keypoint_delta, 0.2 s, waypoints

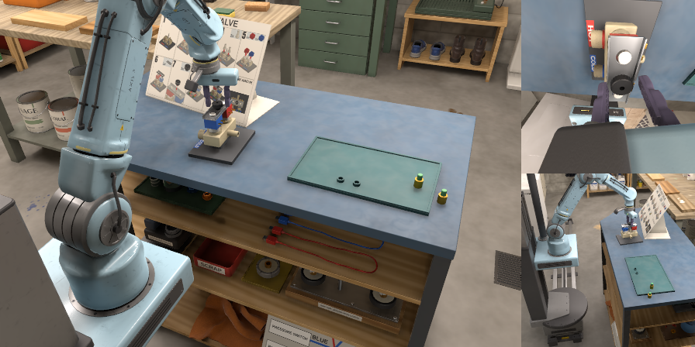R -150 539 1059, 0 100 -1, 99 -1 -10, 40. Base. Camera 675, -2 59 81, 100 3 0

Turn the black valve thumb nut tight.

R499500491506500474498500529
